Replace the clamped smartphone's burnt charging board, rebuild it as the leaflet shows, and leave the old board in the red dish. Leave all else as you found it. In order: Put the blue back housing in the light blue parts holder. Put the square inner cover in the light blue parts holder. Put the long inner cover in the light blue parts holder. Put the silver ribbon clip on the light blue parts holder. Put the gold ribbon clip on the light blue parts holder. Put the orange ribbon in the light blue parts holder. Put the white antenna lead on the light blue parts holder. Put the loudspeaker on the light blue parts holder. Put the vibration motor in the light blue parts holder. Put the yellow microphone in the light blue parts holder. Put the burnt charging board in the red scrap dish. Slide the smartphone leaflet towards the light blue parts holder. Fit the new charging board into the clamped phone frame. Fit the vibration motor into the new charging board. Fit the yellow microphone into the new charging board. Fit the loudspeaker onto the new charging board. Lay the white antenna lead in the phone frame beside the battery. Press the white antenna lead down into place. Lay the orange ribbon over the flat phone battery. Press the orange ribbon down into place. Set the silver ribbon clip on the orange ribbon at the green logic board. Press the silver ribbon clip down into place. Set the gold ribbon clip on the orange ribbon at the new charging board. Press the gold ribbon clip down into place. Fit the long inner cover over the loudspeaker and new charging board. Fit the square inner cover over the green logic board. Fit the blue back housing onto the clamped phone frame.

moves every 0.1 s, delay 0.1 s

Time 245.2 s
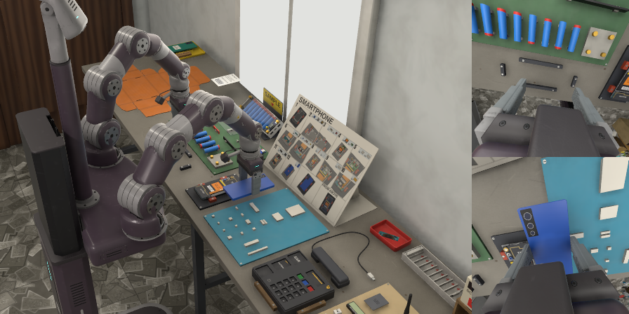C535 R517827671501600500547499412076e482725630 L456809739500600500546500411094e424705698

R456500515
R461502513
R469504511
R479505507
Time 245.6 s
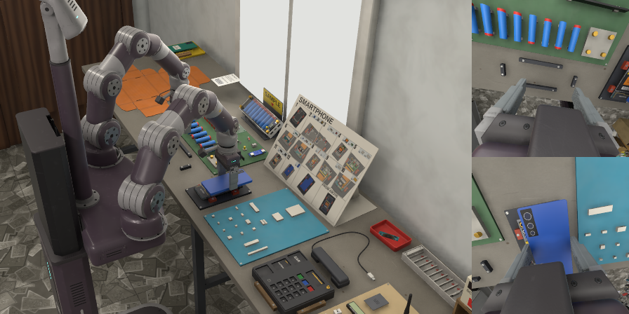C535 R498827678501600499547499412076e472722634 L456809739500600500546500411094e424705698

R488506503
R495504500
hold
hold
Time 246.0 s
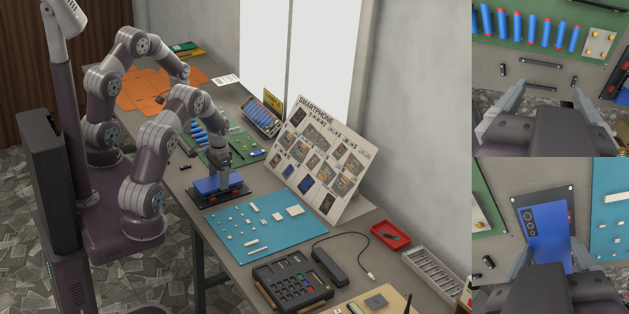C535 R492829680500600500547500412076e469723636 L456809739500600500546500411094e424705698

hold
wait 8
R500507499
R500514499
R500512499
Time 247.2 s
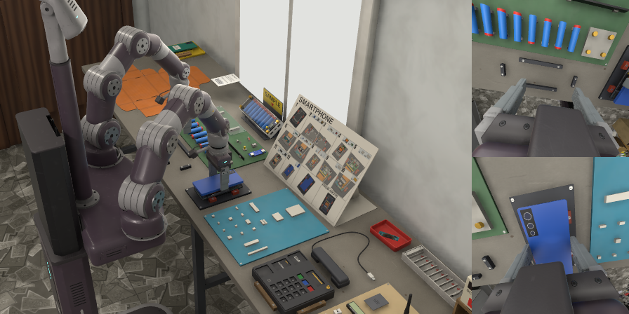C535 R492832680500600499547500412076e470726638 L456809739500600500546500411094e424705698

R500506500
R500503499
R500503498
R499506498
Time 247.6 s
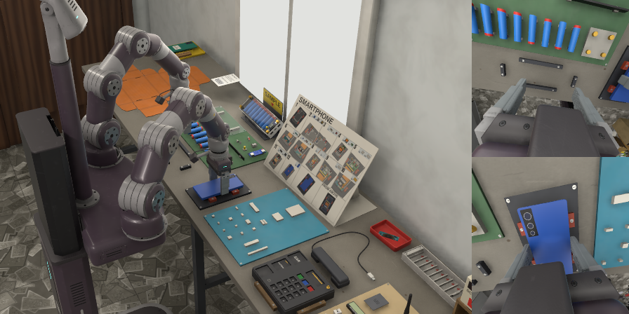C535 R492835680500600500547500412076e470727638 L456809739500600500546500411094e424705698

R499510498
R499513498
R499515498
R499515498
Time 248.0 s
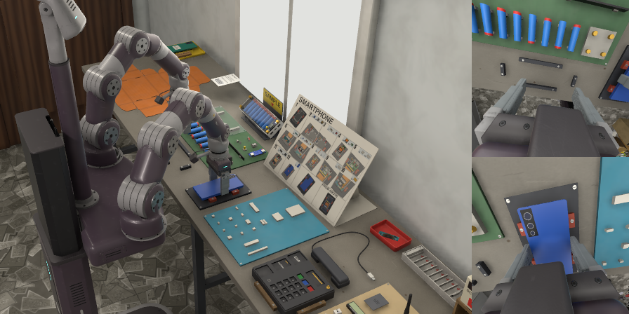C535 R492835680500600500547500412076e471727639 L456809739500600500546500411094e424705699

hold
hold
R499508498
R499502498
R499499498
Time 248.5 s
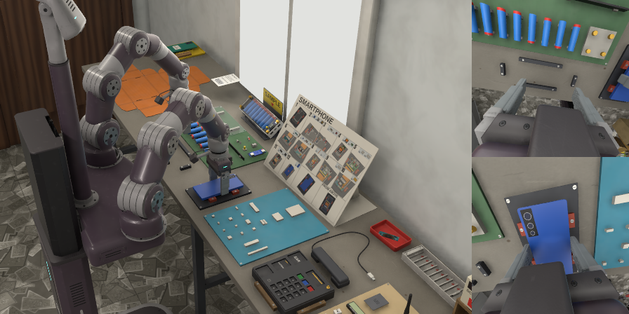C535 R492835680500600500547500412076e470727638 L456809739500600500546500411094e424706698

R499498498
hold
R499497498
hold
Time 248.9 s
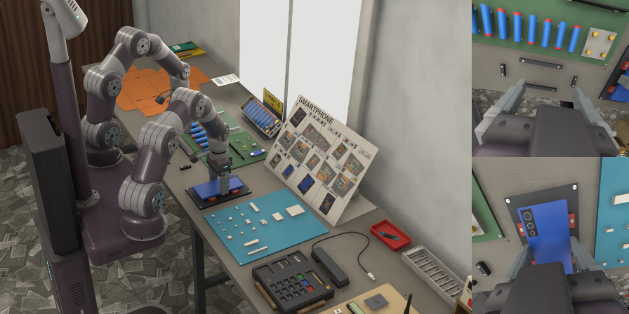C535 R492835680500600500547500412076e470727638 L456809740500600500546500411094e424705698

hold
R499497498500500500510
R499497498500500500507
hold
R500499499
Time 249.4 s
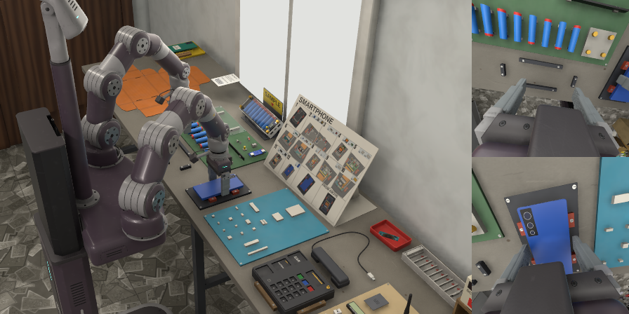C535 R492834680500600500547500412083e470726638 L456809739500600500546500411094e424705698

R500497499
R500492499
R500491499
hold
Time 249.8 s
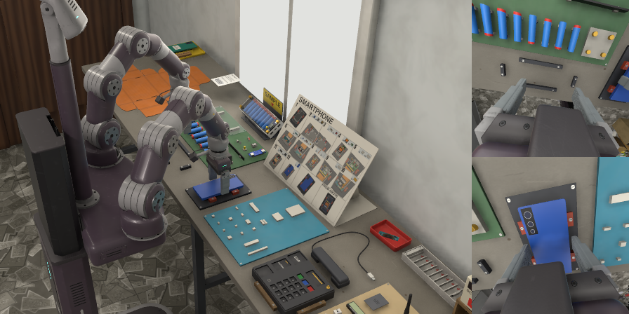C535 R492832680500600500547500412083e470725637 L456809739500600500546500411094e424705698

hold
hold
R500494499
R499487498
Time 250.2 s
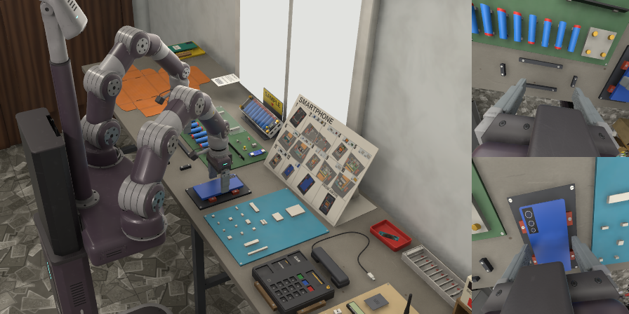C535 R492832680500600500547500412083e470724637 L456809739500600500546500411094e424705698

R498478496
R496471492
R491468482
R485470471
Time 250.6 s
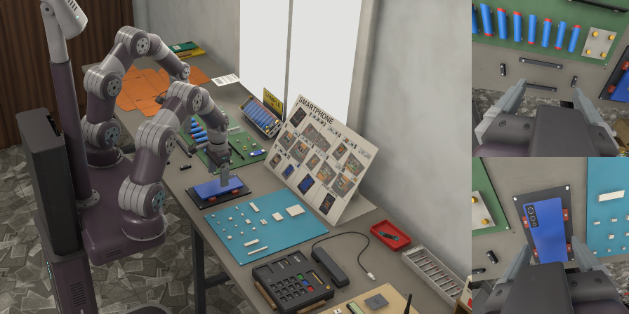C535 R491821678500600500547500412083e467715631 L456809739500600500546500411094e424705698

R484474470
R486479473
R490486480
R494491488
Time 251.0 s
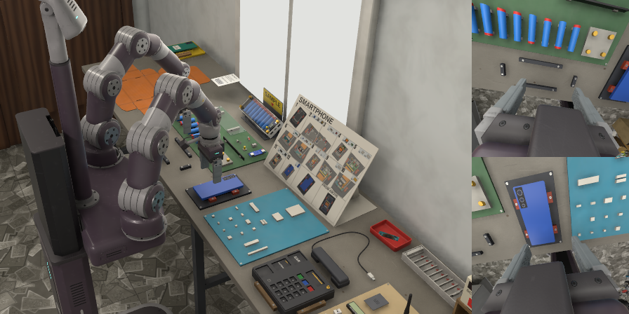C535 R485811666500600501547500412083e461705620 L456809739500600500546500411094e424705698

R497496494
hold
hold
R499499498
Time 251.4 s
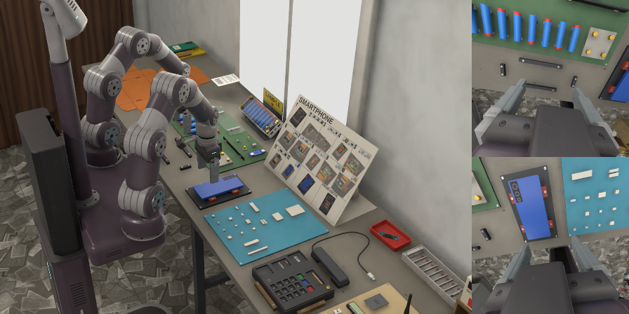C535 R484810664500600500547500412083e461704619 L456809739500600500546500411094e424705698

hold
hold
hold
hold
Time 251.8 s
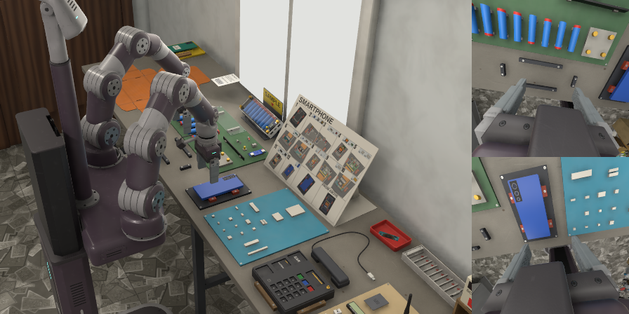C535 R484809664500600500547500412083e461704619 L456809739500600500546500411094e424705698

hold
hold
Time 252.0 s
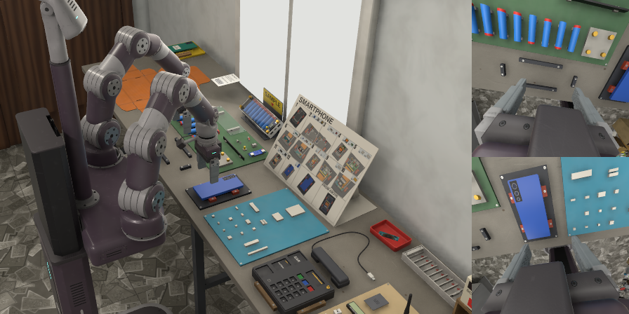C535 R484809664500600500547500412083e461704619 L456809739500600500546500411094e424705698

hold
hold
hold
hold
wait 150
done
